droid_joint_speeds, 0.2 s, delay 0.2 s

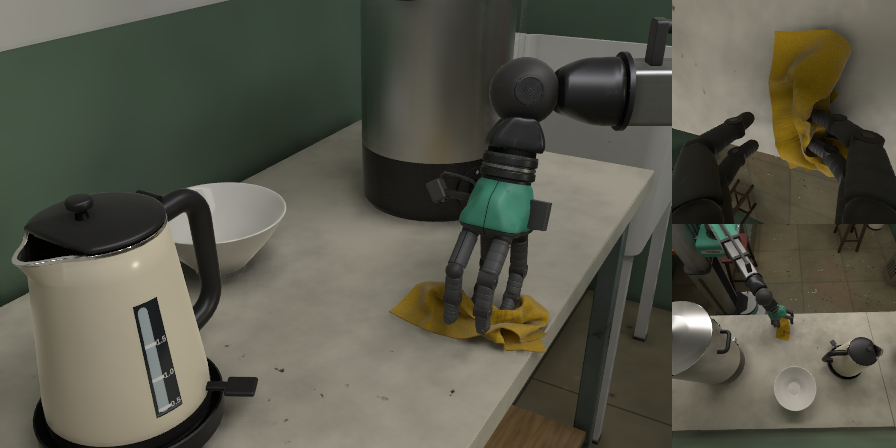R joints 62 100 100 18 -81 116, 459 -595 31, 35 1 -94, -94 -2 -35, 64, tips 19 -41 147, 18 39 147, -18 37 147, -18 -40 147. Torso joints 731. Camera 1111 -345 479, -74 -51 -44, -55 83 -3

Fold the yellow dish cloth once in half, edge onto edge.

[0.17, -0.025, -0.026, 0.57, 0.15, -0.26, 0.37, 0.000, 0.000, 0.000, 0.000, 0.008, 0.002, 0.000, 0.005, -0.001, 0.000, 0.000, 0.000, -0.001]
